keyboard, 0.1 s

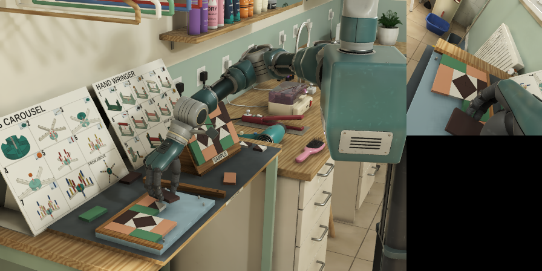R -95 654 1360, -1 100 -1, -72 -2 -69, 31, tips 15 16 124, 24 62 126, 6 63 125, -10 42 56, -22 42 51. Base. Camera 1609, 0 34 94, 100 -1 0

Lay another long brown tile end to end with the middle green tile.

> d5 s6 q4 x15
